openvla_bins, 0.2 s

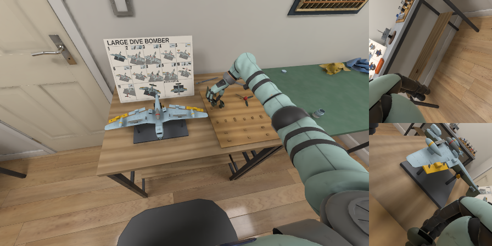R 148 -110 652, -3 61 79, -98 15 -14, 9, tips 12 27 105, 20 48 106, 6 49 105. L -572 334 274, 2 75 66, 100 -4 1, 81, tips 13 10 103, 18 -89 104, 3 -90 105. Base. Camera 1338, 3 -60 -80

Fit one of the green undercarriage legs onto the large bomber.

128 126 125 128 128 128 0 128 128 128 128 128 128 128 128 128 128 128 128 128 128 128 255 128 128 128 128 128 128 128 128 128 128 128 128
